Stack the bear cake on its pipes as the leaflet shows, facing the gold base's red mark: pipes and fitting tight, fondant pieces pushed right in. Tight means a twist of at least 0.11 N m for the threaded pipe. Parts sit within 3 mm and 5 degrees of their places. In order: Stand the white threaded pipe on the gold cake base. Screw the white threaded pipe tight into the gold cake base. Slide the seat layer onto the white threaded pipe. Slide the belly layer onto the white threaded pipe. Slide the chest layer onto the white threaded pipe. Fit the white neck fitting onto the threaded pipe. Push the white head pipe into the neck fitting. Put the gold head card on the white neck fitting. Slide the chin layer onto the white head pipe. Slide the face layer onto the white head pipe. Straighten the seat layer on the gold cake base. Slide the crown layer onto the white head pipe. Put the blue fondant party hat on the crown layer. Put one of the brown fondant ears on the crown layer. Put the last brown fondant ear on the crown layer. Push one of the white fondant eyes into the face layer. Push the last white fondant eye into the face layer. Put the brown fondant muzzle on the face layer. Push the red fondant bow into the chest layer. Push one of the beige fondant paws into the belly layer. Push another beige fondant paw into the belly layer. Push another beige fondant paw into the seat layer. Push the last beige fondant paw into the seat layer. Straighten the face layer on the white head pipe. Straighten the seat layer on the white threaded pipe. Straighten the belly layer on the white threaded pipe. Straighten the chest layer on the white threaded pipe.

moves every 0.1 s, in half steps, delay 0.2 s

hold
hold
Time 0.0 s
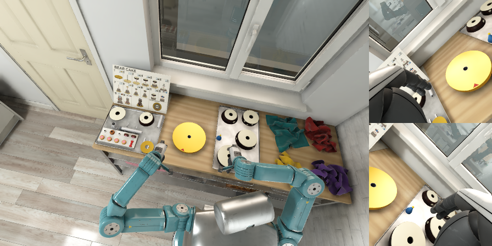C560 R576730329501600501517499599096t515488623i521606624m504606625e644693295 L491735332500600500483500401096t515512623i523394624m506394625e446721258

Li501500500
Li502500500m501500500
Li502500500m502500500
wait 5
Rm500498500
Ri498500500m500481499
Ri496500500m500456485
Ri495500500m501445462
Rm502459456
Ri498500500
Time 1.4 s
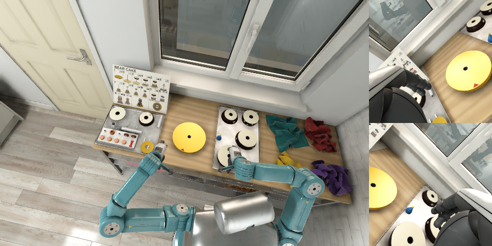C560 R576730329501600501517499599086t515488623i518605624m504573618e644693295 L491735332500600500483500401096t515512623i523394624m506394625e446721258

Rm501496487
Rm501498493
Rm500500495
hold
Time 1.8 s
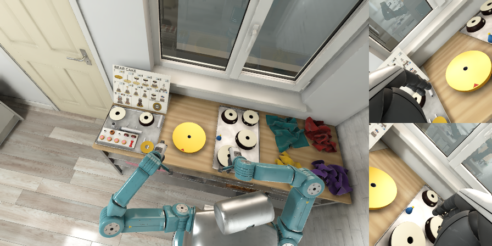C560 R576730329501600501517499599072t515488623i516605624m506544578e644693295 L491735332500600500483500401096t515512623i523394624m506394625e446721258

L501500504
L500502513501504503500
L499502521502506505500e498502523
L498504529502506505500e497506533
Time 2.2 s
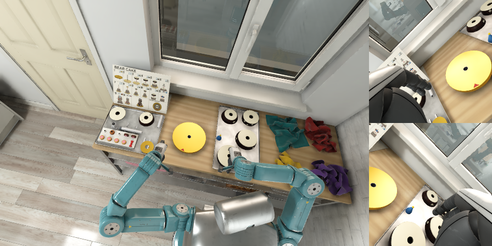C560 R576730329501600501517499599072t515488623i516605624m506544575e644693295 L491735333500600500482500402096t515512623i523394624m506394625e447720259

L497506537502508505500e497508539
L495510545504508506500e497512544
L493514550506508506500e496518545
L489518554504508506500e496524547
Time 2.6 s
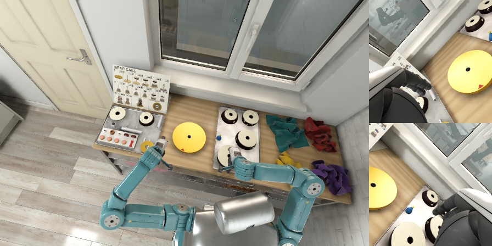C560 R576730329501600501517499599072t515488623i516605624m506544574e644693295 L491736340496600502477501403096t515512623i523394624m506394625e446721264

L484522556504508506500e495532549
L477530558504506506500e495542549
L468538559e495548543
L458548557503500503500e495552532
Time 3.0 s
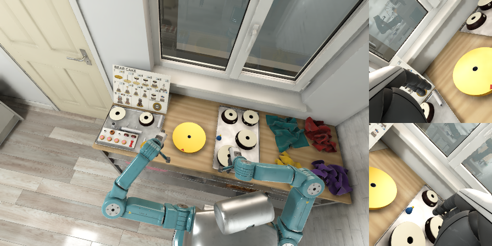C560 R576730329501600501517499599072t515488623i516605624m506544574e644693295 L488740351492600505471503404096t515512623i523394624m506394625e445726275

L450556552503496503500e496554524
L438562544501492503500e494560517
L428568534499488504500
L417572524496486505500e494562498
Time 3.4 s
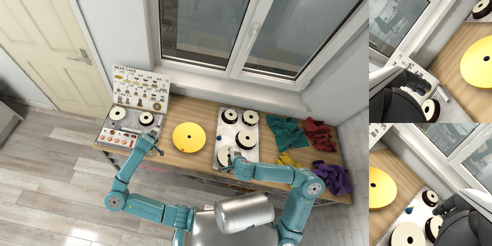C560 R576730329501600501517499599072t515488623i516605624m506544574e644693295 L478751363490599506473503404096t515512623i523394624m506394625e444737282

L411576511495484507500e495556490
L406576496493482508500e496546482
L405576485490480509500e496542471
L406568477490480509500e497536471
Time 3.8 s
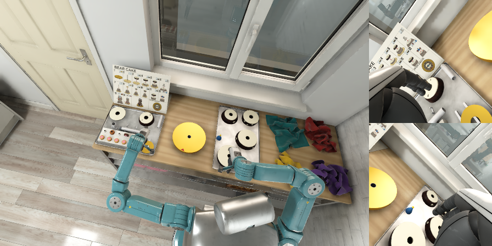C560 R576730329501600501517499599072t515488623i516605624m506544574e644693295 L459767367486599502483499401096t515512623i523394624m506394625e443750282

L411560468490482511500e498532470
L421552465492484512500e498522470
L432544465492486510500e499520472
L443532469493488508500e500514477
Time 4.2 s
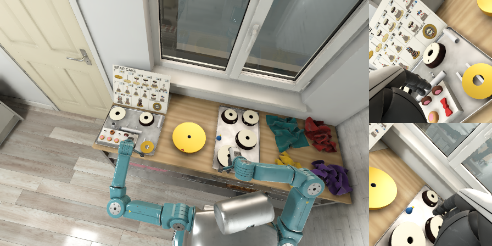C560 R576730329501600501517499599072t515488623i516605624m506544574e644693295 L439781361480598492497491400096t515512623i523394624m506394625e443758276

L458524474494490506500e500508483
L476514485
L490506492497498501500
hold
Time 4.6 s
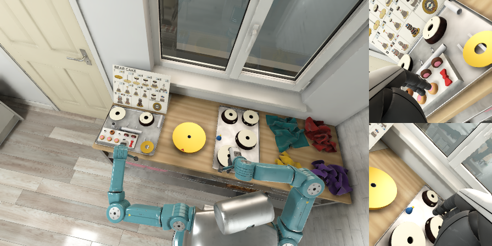C560 R576730329501600501517499599072t515488623i516605624m506544574e644693295 L428788354476596486506487401096t515512623i523394624m506394625e443761271

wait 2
R498502499499500502500
R494506498496500505500
R486514493489502513500
R475522487480506520500e503510510
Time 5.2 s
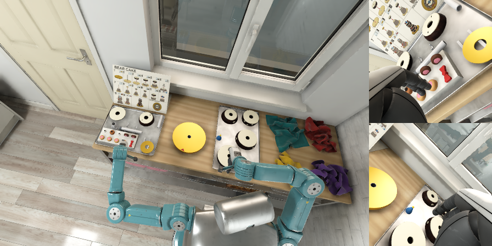C560 R576730329500600500517500599072t515488623i516605624m506544574e644693295 L428788354475596485507486401096t515512623i523394624m506394625e443762270

R467526480470508530500e506514513
R457528472463512538500e508522520
R446528466454518545500e508528524
R438522459444522550500e511534527
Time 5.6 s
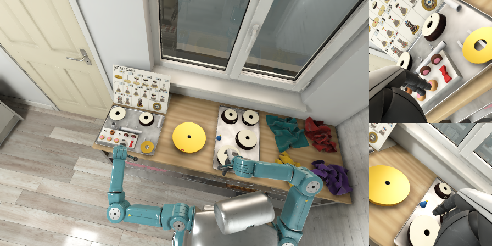C560 R571734325486598487519516597072t515488623i516605624m506544574e645695297 L428788354475596485507486401096t515512623i523394624m506394625e443762270

R435508456434530555500e515540529
R433490457422538557500e519546530
R430472464410546557500e516554533
R432454476397550557500e516556531
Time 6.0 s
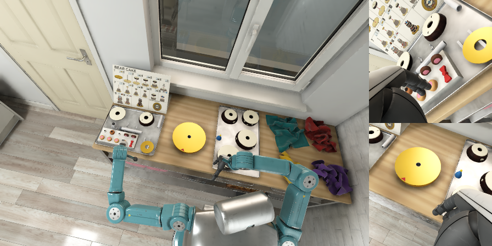C560 R557738316449574457521559578072t515488623i516605624m506544574e647702303 L428788354475596485507486401096t515512623i523394624m506394625e443762270

R441438498384556552500e519562530
R453424526373558546500e517568529
R461418556362560542500e513572528
R471422592352560539500e508568524
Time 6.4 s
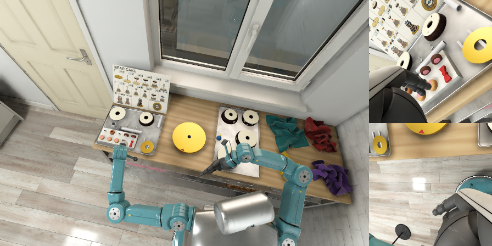C560 R541726310412508453504599509072t515488623i516605624m506544574e650714309 L428788354475596485507486401096t515512623i523394624m506394625e443762270

R485436624343556535500e503564520
R498464648335552533500
R508498662332548529500
R518536664332544529500
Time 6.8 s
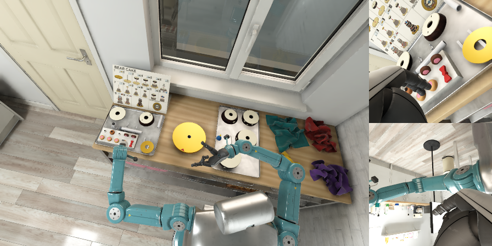C560 R534708330409462517464554424072t515488623i516606624m506544574e652728315 L428788354475596485507486401096t515512623i523394624m506394625e443762270

R526572652334540530500
R530604630339536529500
R527622603348532526500
R521630573360530524500
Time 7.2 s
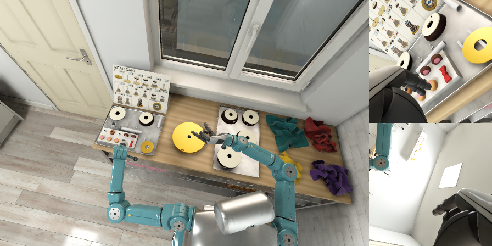C560 R539719370431516571438436454072t515488623i516606624m506544574e650743318 L428788354475596485507486401096t515512623i523394624m506394625e443762270

R515630546372530520500
R513624522384528516500
R510612501395526514500
R508600488406524509500
